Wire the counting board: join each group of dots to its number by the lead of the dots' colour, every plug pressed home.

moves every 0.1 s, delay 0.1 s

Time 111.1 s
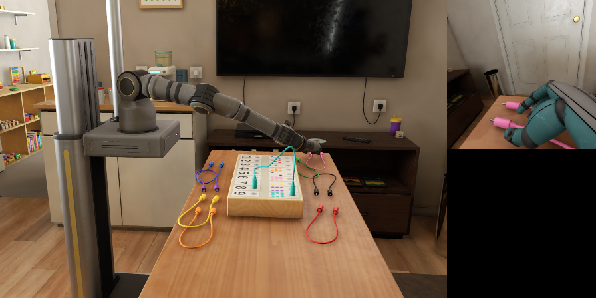C515 R585611646514559579599500483016t513519604i513559605m505536562e484552599

R502508511
hold
R500502503
hold
hold
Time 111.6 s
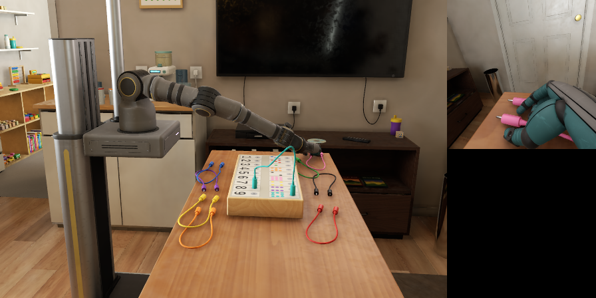C515 R586614650514560579598500482016t513519604i513559605m505536562e484554603

hold
Rt500505500i500495500
hold
Ri500495500
Rt499504500i500494500
Ri500494500
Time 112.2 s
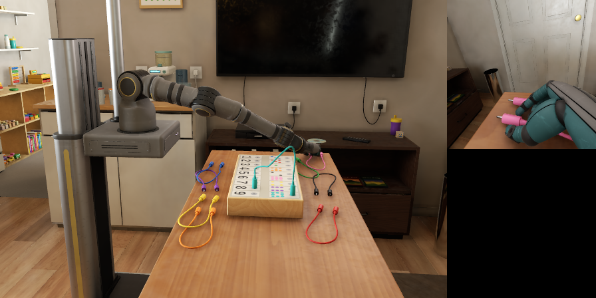C515 R586614650514560579598500482009t513524604i513555606m505536562e484554603

Rt500503500i501494500
Rt500504500i501493500
Ri501493500
Ri500495498
Rt500510497i501489495m500500498
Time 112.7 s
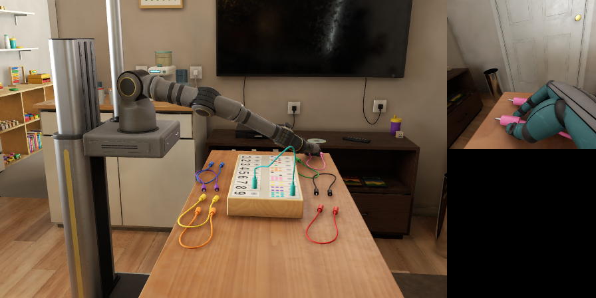C515 R586614650514560579598500482003t513527605i514549607m505536562e484554603

Rt501517493i503483491m500500497
Rt501519493i503482492
Rt500513495i502489495m500500497
Rt500508498i500493498m500500497
Ri498493497
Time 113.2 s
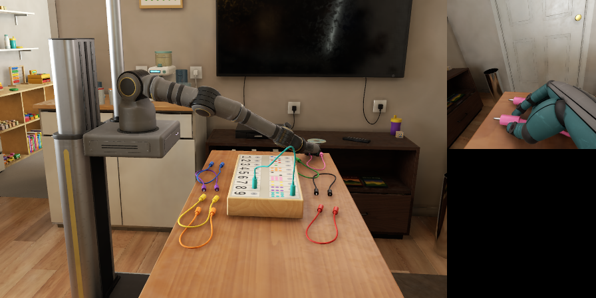C515 R586614650514560579598500482002t513528604i515548605m505537558e484554603

Rm500500497
hold
hold
R500497500m500500498
R500494500
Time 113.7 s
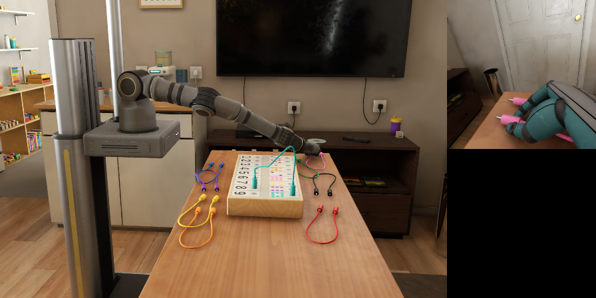C515 R586614650514560579598500482002t514527604i513548605m505537555e484554603

R500489499
R500485499m500501498
R500487499
hold
hold
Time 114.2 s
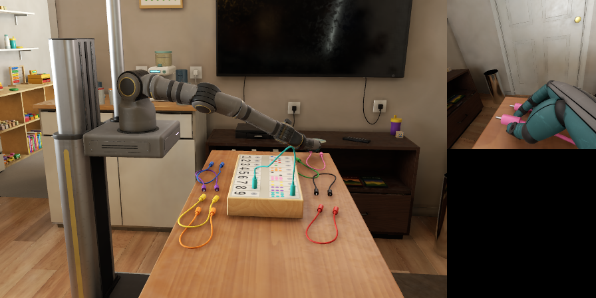C515 R586610650514560579598500482003t513527604i513548605m505538553e484551601

hold
hold
R500485500t501512496i502489496
R499470500t501514495i502487495
R495451500497502499500t501515495i502486495
R491441499493503498500
